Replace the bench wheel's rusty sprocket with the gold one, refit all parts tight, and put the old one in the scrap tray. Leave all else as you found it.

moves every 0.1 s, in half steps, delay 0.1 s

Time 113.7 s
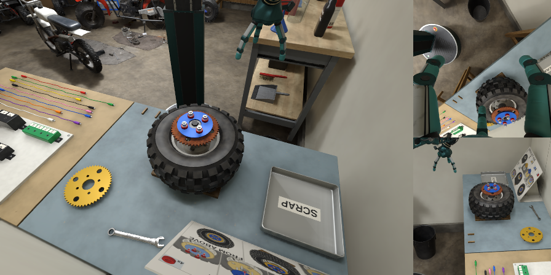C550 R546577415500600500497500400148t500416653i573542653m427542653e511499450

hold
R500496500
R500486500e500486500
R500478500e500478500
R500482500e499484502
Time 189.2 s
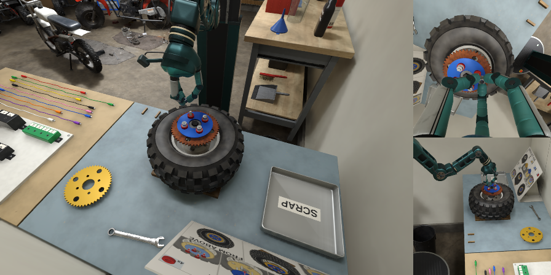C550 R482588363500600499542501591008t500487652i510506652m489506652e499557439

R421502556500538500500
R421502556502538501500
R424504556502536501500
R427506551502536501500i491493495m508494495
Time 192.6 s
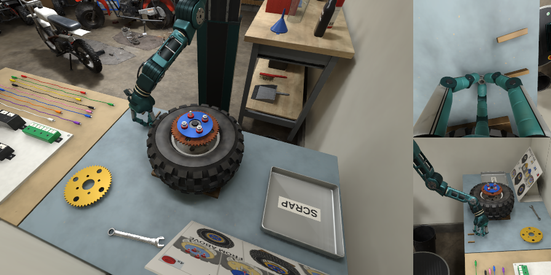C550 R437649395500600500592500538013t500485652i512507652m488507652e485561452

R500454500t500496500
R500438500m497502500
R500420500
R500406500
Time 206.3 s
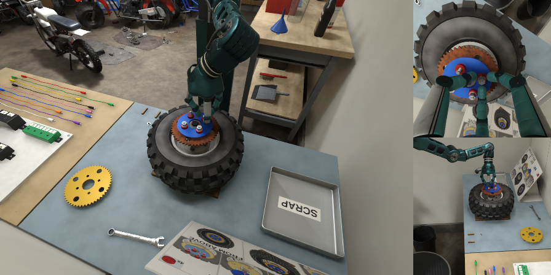C550 R499598355500600500589500454023t500480652i517510652m483510652e511535414

R500500503501528498500
R499500502501514498500
hold
hold
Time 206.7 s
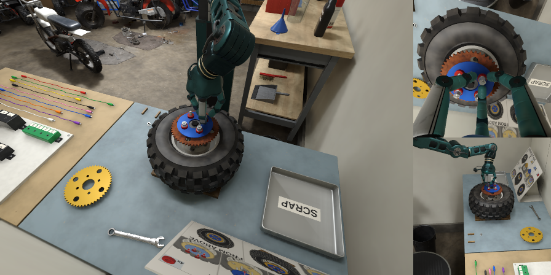C550 R499598355500600500578500438024t500480652i517510652m482510653e510528408

hold
R501500498500498500500t500504500i497498500m505497499
R501500498500496500500
R500498500499494502500t500504501i497498501m505497500
R500500500499494502500t500504500i496498500m504498500
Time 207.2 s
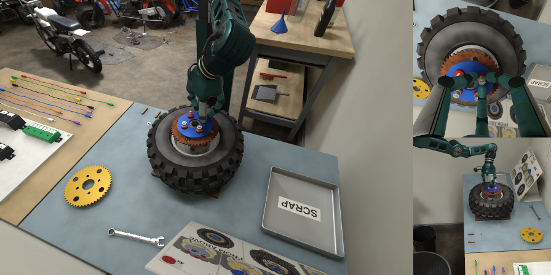C550 R499598355500600501579500439018t500483652i515509652m486508652e510527408

R502500501500496500500t500505500i496498500m504498500
R502500501501494498500t500505500i495497500m500500499
R500502500500488500500t500503499i496498498m505497498
R500502500500476500500t500509495i488493493m514492492
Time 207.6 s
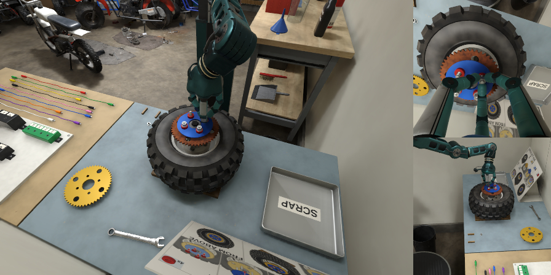C550 R499598355500600500582500442012t500487653i512507653m487507653e510529409

R500500500500442500500t500514491i482490487m520488487
R502500501500408500500t500513493i483491489m518490489
R502500501500392500500t500513493i483491489m518490489
R502500501500390500500t500515492i481490488m520489488
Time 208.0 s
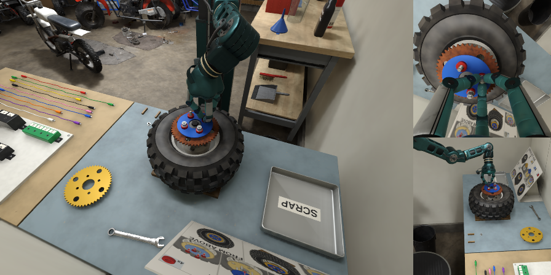C550 R499598354500600500598500481008t500488652i510506652m489506652e511540417

R502500501498390499500t500517490i479488485m522487485
R500500503498390499500i478488485m523487484
R500500503498392499500
R500500503500396500500
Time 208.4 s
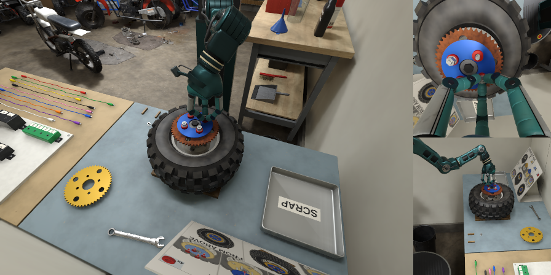C550 R499598354500600501579499561007t500488652i510506651m490506652e509553430

R500498503498420499500
R500498500498450499500
R500500500498472499500
R502500501498486499500
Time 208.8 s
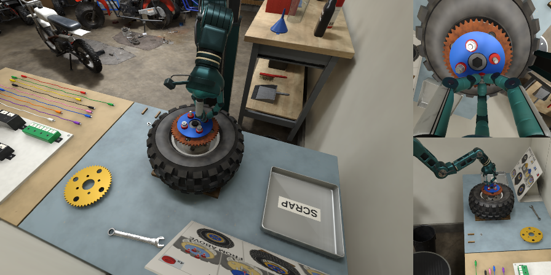C550 R499598354499600500531500595007t500488652i510506651m490506652e506557435

R502498501501494498500t500512494i485492491m516490490
Rt500513493i484491490m516490489
Rt500515491i482490488m519489487
Rt500512493i485492490m515491490
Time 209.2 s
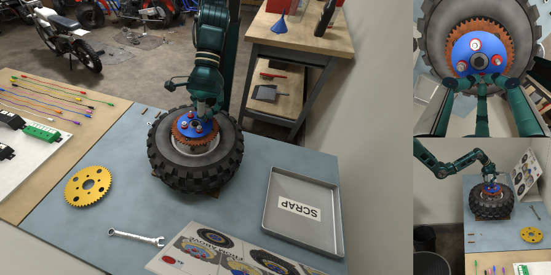C550 R499598354500600500524500597008t500488652i510506652m490506652e505557436

Rm515491490
Rm515491490
R500500500500502500500t500507497i492496496m508495496
R499498502500506500500t500501500i500500501m500500501
R499498502500514500500t500499500i501500500m499500500
R500500500500526500500t500499499i501501499m499501499
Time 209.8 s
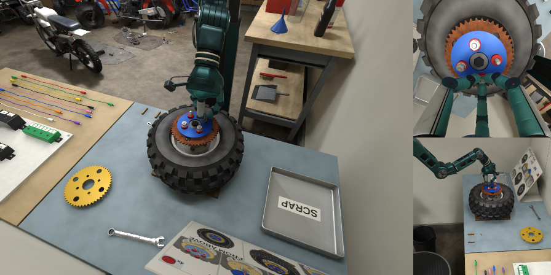C550 R499598355500600500527500596009t500487652i511506652m489506653e505557435

R502500501500550500500t500498499i502501499m499501499
R502500501500580500500t500498500i502501500m498501500
R500500500500600500500t500495500i504502500m495503500
R501500498502606501500t500495500i504502500
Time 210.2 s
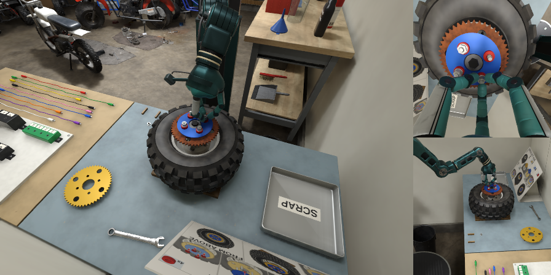C550 R499598355501600500561499579014t500484652i513508652m487507652e508555433

R501500498500608503500i503502500
R501500498500608503500t500499501i502501501
R500498497500606500500
R498498499500606500500
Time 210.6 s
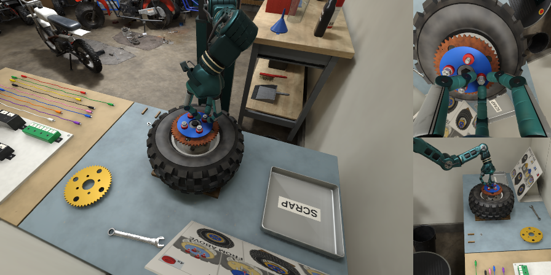C550 R500598355500600500600500509023t500479652i517510652m483510652e511546422

R497498500502590501500
R497498500502562501500
R500500500500538500500
R502500501500520500500
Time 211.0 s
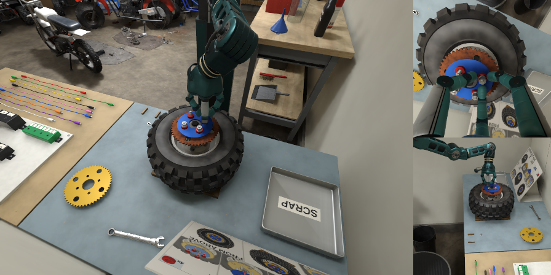C550 R499598355499600500584501446024t500479653i517510652m483510652e510531410

R500498500500510500500
hold
hold
hold
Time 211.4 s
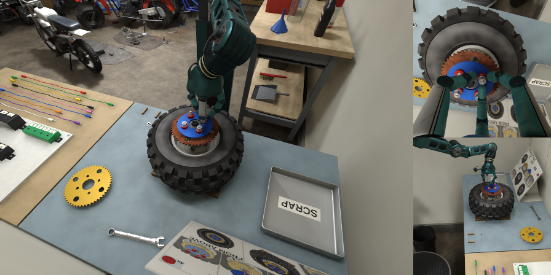C550 R499598355499600500578501438024t500479653i517510652m483510652e510527408

R500500500500498500500t500506499i496498500m503498500
R500500500498496499500
R502500501501494498500t500505500i496497500m504498500
R500500500500494500500t500504500i496497500m504498500
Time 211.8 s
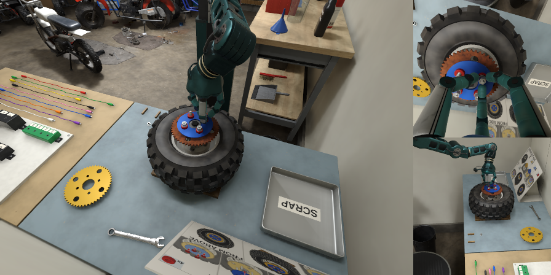C550 R499598355500600500580500439016t500485652i514508653m485509652e510528409

R501500498500496500500t500504500i496497500m504498500
R500502500500494500500i495497500m504498500
R500500500500488500500t500504498i495497497m505497497
R500502500500474500500t500511494i486492491m513492492
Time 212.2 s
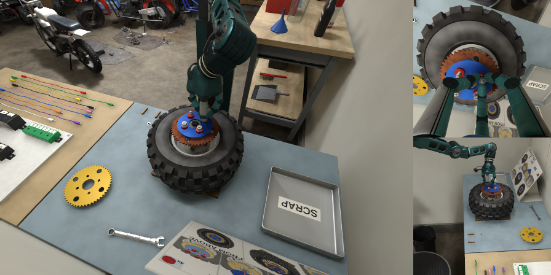C550 R499598355500600500583500444011t500487653i512507654m487507653e510529409

R501502498500440500500t500517490i478487484m521488485
R501500498498408499500t500518489i477487483m522487484
R502500501498394499500
R502500501499390502500m521488486
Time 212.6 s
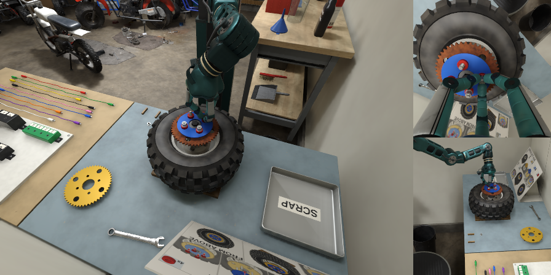C550 R499598355501600500600499492007t500488652i510506652m489506651e511540417

R502500501499390502500t500517490
R502498501500392500500
R502498501498392499500
R502500501498396499500
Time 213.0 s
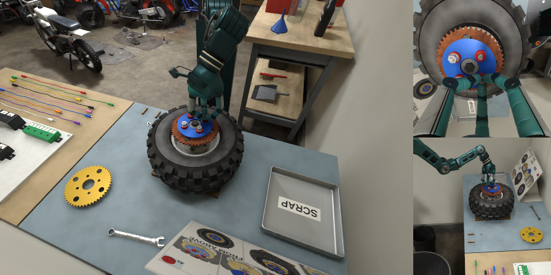C550 R499598355500600501573499568007t500488652i510506652m489506651e509552430

R502498501498420499500
R502498501498448499500
R502500501500472497500
R502500501500486497500
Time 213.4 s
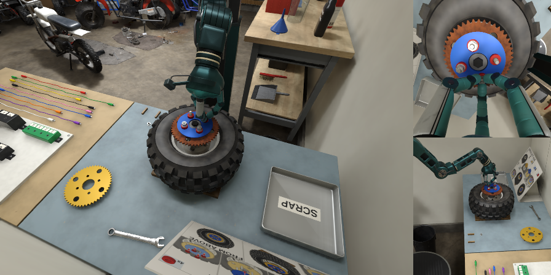C550 R499598354499600500528500596007t500488651i510506652m489506651e506557435

hold
hold
R502498501500504500500t500513493i484490489m516490490
R502498501500510500500t500505498i494496497m506497497
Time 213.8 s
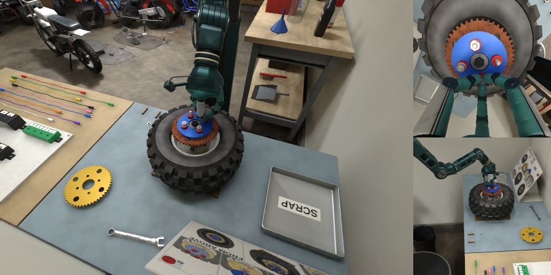C550 R499598354500600500525500597007t500488652i510506652m489506651e505557436

R502498501500520500500t500499500i501500500m499500500
R502498501500536500500t500499500
R502500501500566500500t500499500i501501500m499501500
R502500501502592501500t500499499i502501499m498501499
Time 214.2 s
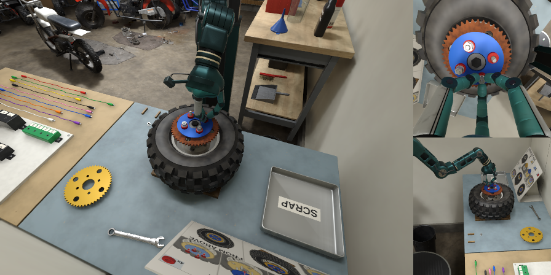C550 R499598355500600500546500589011t500486652i512507652m488507652e506556435

R500500500502604501500t500496499i505503500m496502500
R501500498500606500500t500496499m496503500
R501500498500606500500t500496500m496502501
R500498500500608500500m498501501
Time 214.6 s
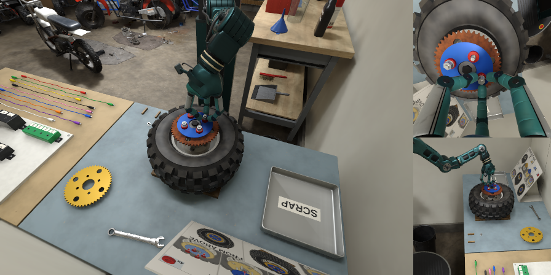C550 R500598355501600500595499530021t500481652i516509652m484509651e510550427

R498498499502606501500
R498500499502602501500
R498498499500578500500
R498498499500550500500
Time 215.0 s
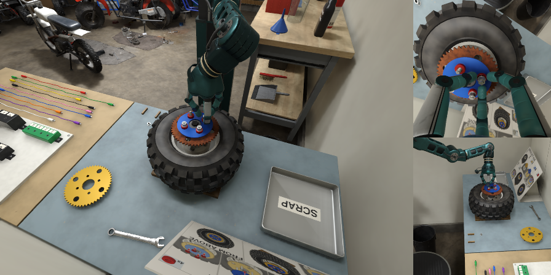C550 R499598355500600500589500454023t500480652i517510652m483510652e511535414

R500500500500528500500i501500500
R502500501500514500500
hold
hold
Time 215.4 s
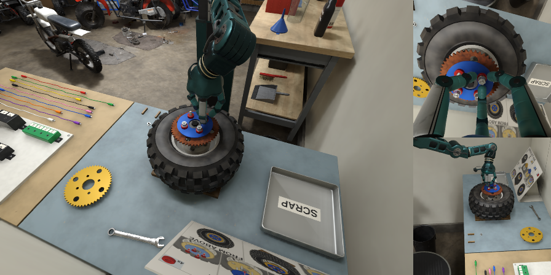C550 R500598355500600500578500438024t500480652i517510652m483510652e510528409

hold
R498500499501498498500t500504500i496498500m504498500
R498498499501496498500
R500498500500496500500t500504500i496498500m504498500
R499500502499496502500t500504501i496498500m504497500
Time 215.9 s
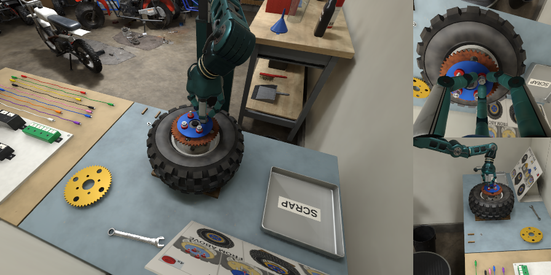C550 R499598354501600500579500439018t500483652i515509652m485509653e510527408

R500500500500494500500t500504500i496498500m504497500
R500500500500494500500t500505500i496497500m505497500
R500500500500488500500t500501499i498499499m502499499
R502502501500474500500t500508496i490494494m510494494
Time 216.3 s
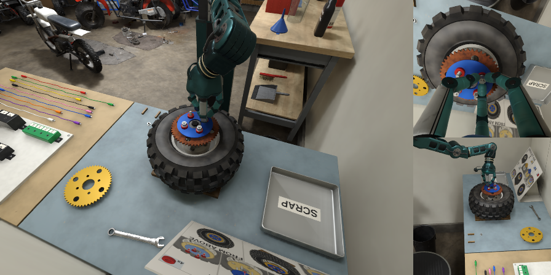C550 R499598354500600500582500442012t500486653i512507653m488507653e510529409

R500502500500440500500t500514492i481489487m519489487
R500502500500408500500t500519489i476486482m524486482
R502500501500394500500i477487484m523487484
R502498501500392500500
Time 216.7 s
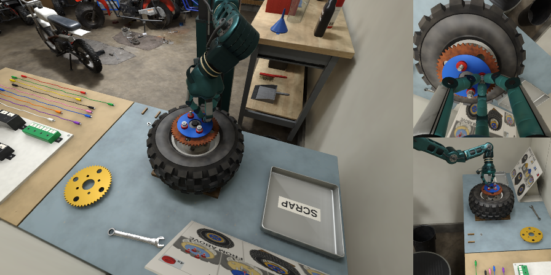C550 R499598354501600500598500482008t500488652i511506652m490506652e511540417

R500500503500390500500
R500500503498390499500
R500500503498392499500
R499500502498396499500
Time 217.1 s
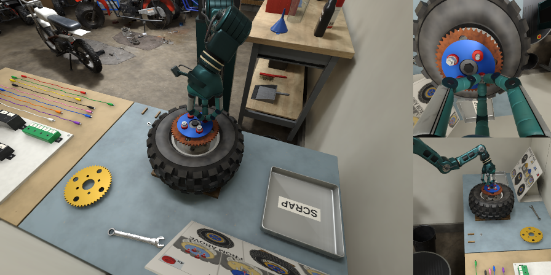C550 R499598354500600501580499561007t500488651i510506651m490506652e509552430

R499498502498420499500
R499498502498448499500
R500500500498472499500
R500500500501486498500
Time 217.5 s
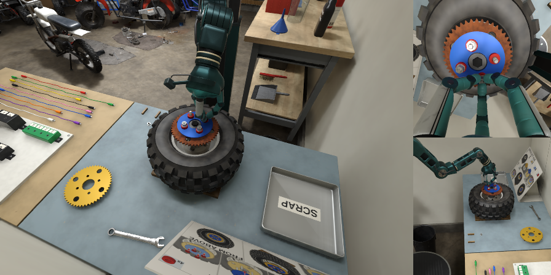C550 R499598354499600500531500595007t500488651i510506651m490506652e505557435

hold
hold
R500498500498504499500t500513493i483490490m517490489
R499498502498510499500t500505498i494496497m506496497
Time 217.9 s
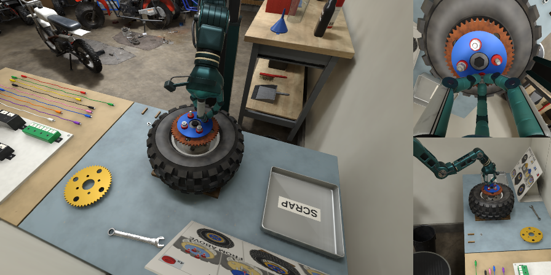C550 R499598354500600501524499597007t500488651i510506651m490506652e505557435

R499498502500520500500t500499500i501500500m499500500
R500500500502536501500t500499500
R502500501502566501500t500498499i502501499m499501499
R502500501500592500500t500498499m499501499
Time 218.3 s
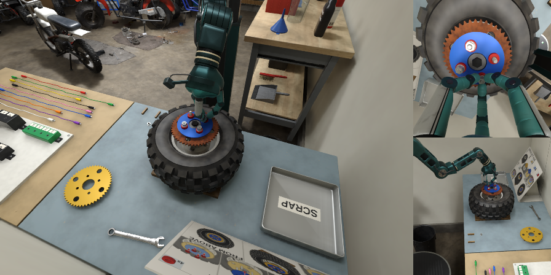C550 R499598355500600500540500592011t500486652i512507652m488507653e506556435

R500500500500604500500t500496500i504503500m496503500
R501500498502608501500t500495500m495503500
R501500498502608501500t500496501i504502501
R501500498500606500500
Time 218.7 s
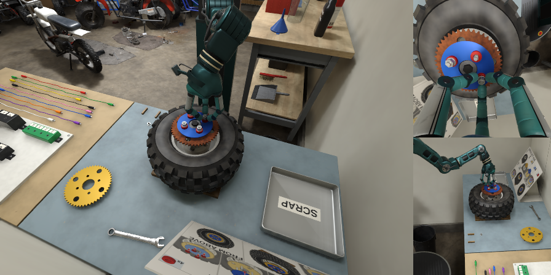C550 R499598355501600500592499539019t500481652i515509652m484509652e510550427

R500498497500606500500t500500501
R498498499502602501500
R497498500502578501500
R499498502502550501500
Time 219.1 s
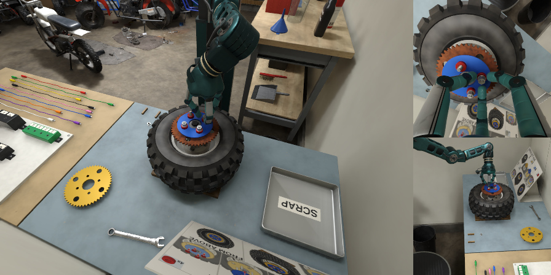C550 R499598355500600500592500461024t500480653i517510652m482510652e511535413

R502500501500528500500
R500500500500514500500
hold
hold
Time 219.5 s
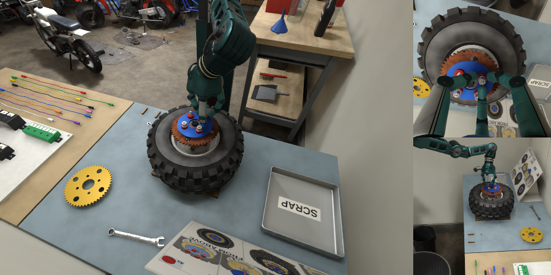C550 R499598355500600500579500438024t500480653i517510652m482510652e510527408

hold
R500500500498498499500t500506500i496498501m503498501
R500500500498496499500
R500500500500494500500t500506499i496497500m504498500
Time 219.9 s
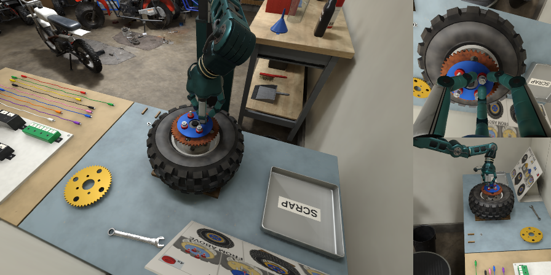C550 R499598355500600500579500438022t500481653i516509652m482510652e510528409

Rt500506500i494497500m505497500
R502500501500496500500t500506500i495497500m505497500
R500500500500494500500t500500499i499499500m505497500
R500502500500488500500t500505497i493496496m506497497
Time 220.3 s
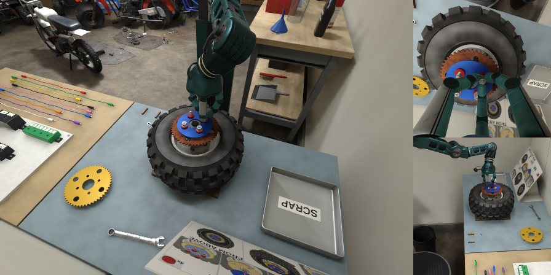C550 R499598355500600500581500441011t500487654i512507654m487508653e510529409

R501502498500474500500t500513493i484491490m514492491
R501502498500440500500t500516492i480489487m518490488
R503500500500408500500m516491489
R502500501500394500500t500517491i480488486m518490488
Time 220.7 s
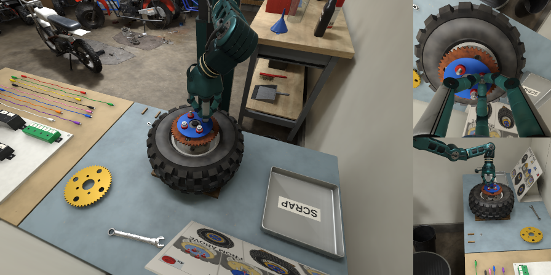C550 R499598354501600500593500463008t500488652i511506653m489506652e511535414

R502500501498390499500t500518490i478487485m520488486
R502500501497390500500t500520489i476486483m522487484
R502500501497390500500
R502500501500390500500
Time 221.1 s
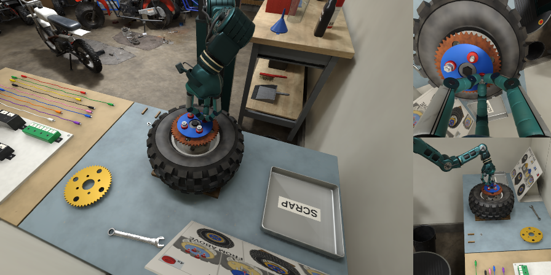C550 R499598355500600501591499542007t500489652i510506652m489506652e510550427

R502500501500396500500i477486483
R502500501498420499500
R502498501498448499500
R502498501498470499500
